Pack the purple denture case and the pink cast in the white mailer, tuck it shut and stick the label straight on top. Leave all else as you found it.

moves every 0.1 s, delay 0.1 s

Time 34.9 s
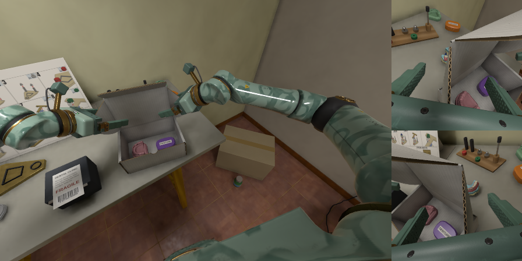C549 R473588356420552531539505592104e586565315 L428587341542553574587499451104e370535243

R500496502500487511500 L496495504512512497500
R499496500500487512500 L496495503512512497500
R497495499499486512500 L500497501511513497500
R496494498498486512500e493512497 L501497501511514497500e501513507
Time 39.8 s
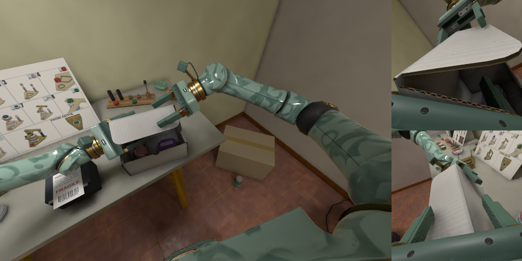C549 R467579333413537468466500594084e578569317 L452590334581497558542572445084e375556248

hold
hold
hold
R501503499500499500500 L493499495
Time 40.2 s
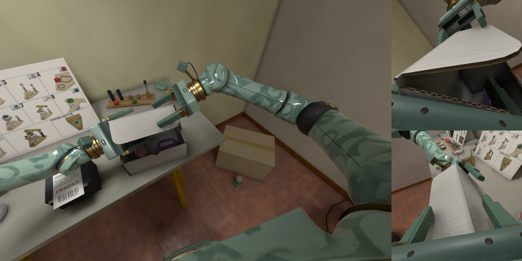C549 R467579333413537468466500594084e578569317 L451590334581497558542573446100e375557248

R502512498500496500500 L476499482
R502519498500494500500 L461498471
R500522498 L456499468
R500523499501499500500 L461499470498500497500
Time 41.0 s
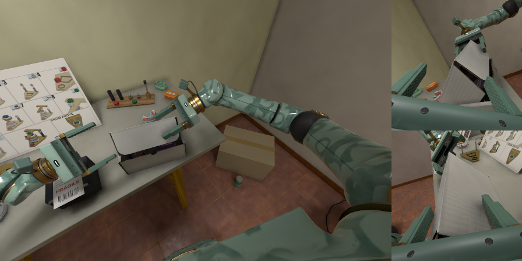C549 R467594333414537464460497592085e576575315 L429586316579491561552561440100e365551228

R499512503502501500500 L488492481490498484500
R500509501504500500500 L489496480490498484495
R500511499508500502500 L489500479490497484500
R501515497511501503491 L489503479490497484495
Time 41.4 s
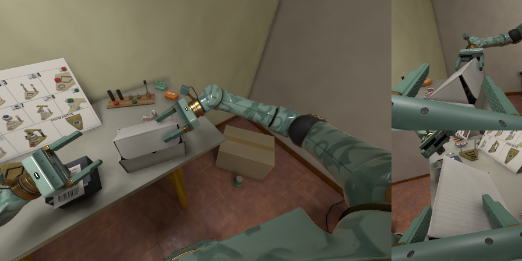C549 R467597334413536465460491591086e575577314 L424584307574483565567536435092e363550218

R502517496514501504500 L489504479490498484500
R502518495510500502490 L489506479490498485494
R502516494499500496490 L489507479490498485500
R503516492489500491506 L489506479490498484495
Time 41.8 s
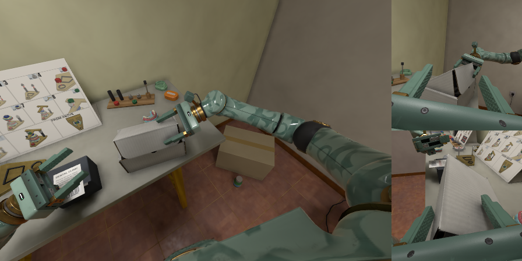C549 R467598333410533471462475589082e578580311 L419586297566477571575510434081e363551209

R505517488485499489500 L489506478490498484500
R504510490487499491513 L490505478490497485494
R503508492492499494500 L490505477490497485500
R502511494 L489506477490498485495
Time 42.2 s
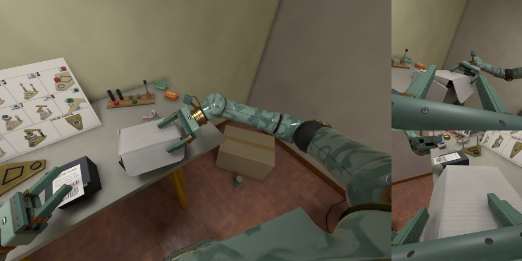C549 R469602328414537465460495592103e579580311 L414588287557474578576481438070e364550200

R502513495498500498500 L489506477490498484500
R502506500499501497486 L490507477490498484495
R503490507500504492500 L490507478490498485500
R503477516500506488464 L489507479490497485495
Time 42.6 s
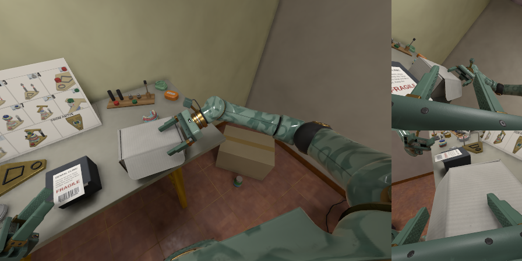C549 R470605328415539465461497592089e579581310 L409592277548474584570454445060e364548193

R503474523502508486500 L490507479490497485500
R504479526504509484478 L491508481490498485495
R505482527504509484500 L492508485491498485500
R505483528504509484477 L493509489490498484496
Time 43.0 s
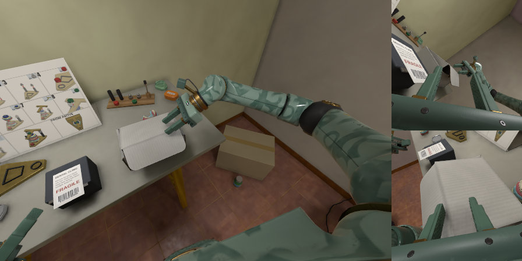C549 R471595338421557477472501596043e580568317 L405595268539477589559432457050e366545188

R505483528504510483500 L495510492490497484500
R504486523504508486500 L496511495490497485497
R502492512503504493500 L496511498490498485500
R500498504501501498500 L497511501490498485500
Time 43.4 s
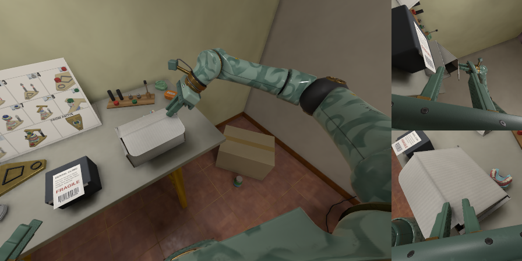C549 R473588348433574490485500599020e576555322 L402600265531483594541414470043e366545186

L499511503490498485500
L500512505489498485495
L500513506489497485500
L501513508490497485500
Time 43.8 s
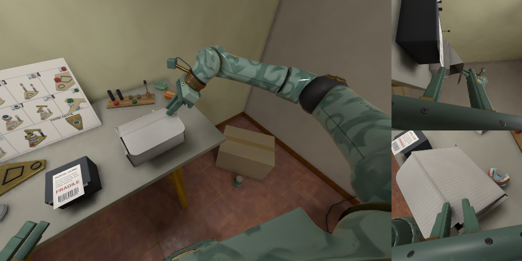C549 R473588348434574490485500599020e575554322 L402605266525491596521403486038e366546187

L501513510490498485500
L501511509491498487500
L501506505495499493500
L501502501499500498497
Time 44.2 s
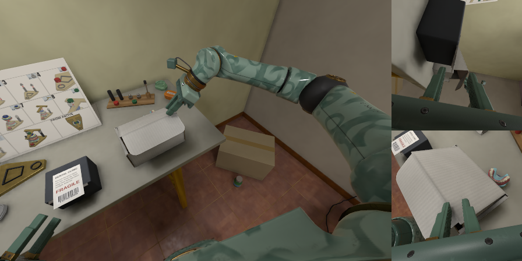C549 R473588348434574490485500599020e575554322 L402610270520500598500400500038e365548190

L500500499
hold
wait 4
R500501499 L499499500
hold
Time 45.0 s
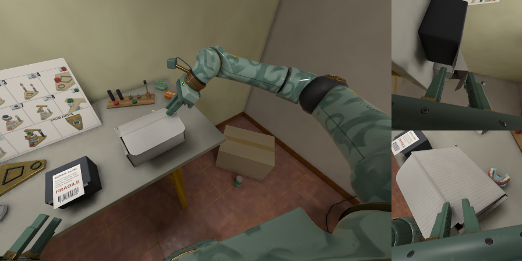C549 R473588348434574490485500599020e575554322 L402610270521500598500400500035e365548190

R500501500
hold
hold
R499498479499496502520 L501479505500501501507
R498496457499491504540 L502458510501503503517
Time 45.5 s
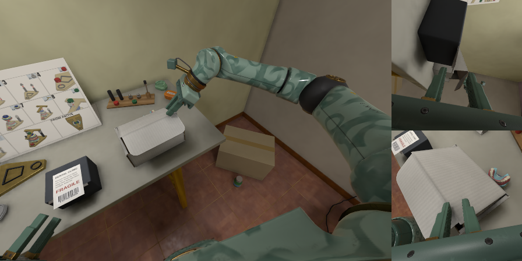C549 R473588348434574490485500599020e575554322 L402610270521500598500400500035e365548190

R500494449499489505500 L504453516502506504500
R500494449498488505531 L505459523503510506508
R499494450497488505500 L506472531504512507500
R499494451498489505519 L506485536505514508508
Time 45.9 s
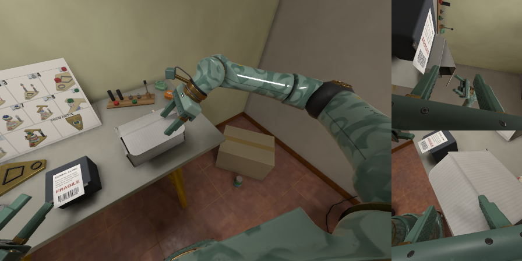C549 R472586328431570479470500596080e579557321 L403592278529499596506400497060e368539181

R499495450498489505500e503503498 L507494539505515509500
R500498451498489504511e501505498 L508500538505515509508
R501508457498490504500 L508503538505515509500
R502521467498492503500 L507505538505514510507
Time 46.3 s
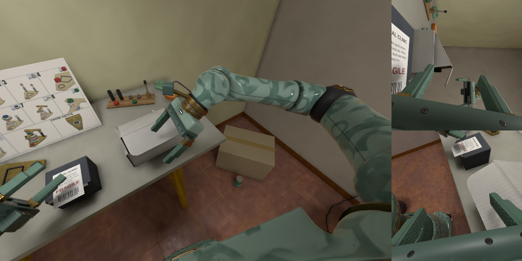C549 R472585307432564466455500589110e581559319 L407588294550497587517402487076e365545192

R502531481 L507504537505514510500
R502534491 L507504537505515509508
R502522496 L507505537504515509500
L507505537504514510508
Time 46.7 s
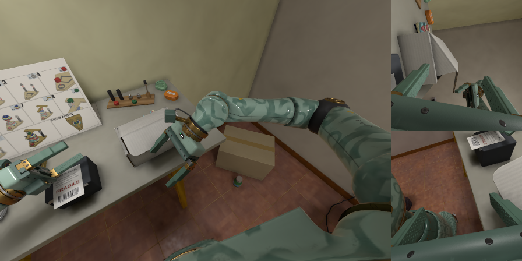C549 R472597297432562460449500586110e582567316 L410590311568499573526407474091e363551211

L506505536505514510500
L506505536505514509507
L507505537504514509500e519500557
L509506539504514509504e526499560
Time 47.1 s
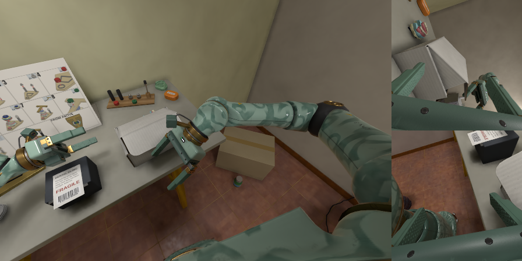C549 R473599297433562460449500586110e582568316 L412592327583505556532414461106e367554233

L517506539504511508500e531501557
L527507536503507506500e532503548
R500499500500499501500 L535506532502503503500
L539507527
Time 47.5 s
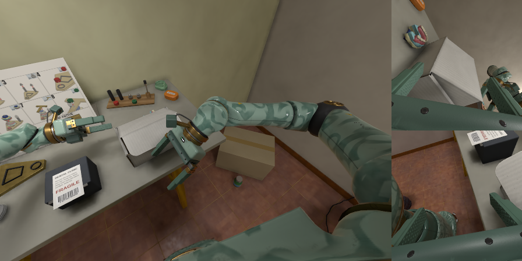C549 R473599297433562460449500586110e582568315 L420595343590512541533420451110e381555257

R500500499500500500500 L535505520
L528503513
L515501506500499500500
L505500502
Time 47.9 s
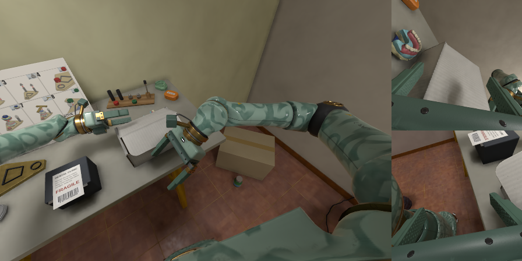C549 R473599297433562459449500586110e582568315 L435597353591513540534420450110e389557266

hold
hold
R494501509 L503500496
R488503518 L506500494
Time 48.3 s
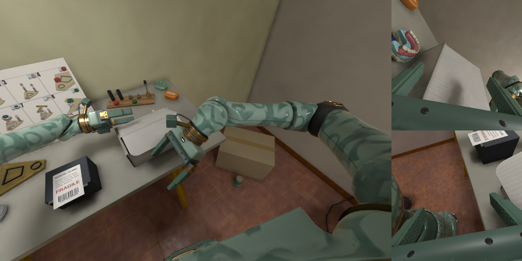C549 R472599297433562459449500586110e582568316 L437597353590513541534420450110e390557267

R486505520 L504500496
R486508521
R486508521
R486507521
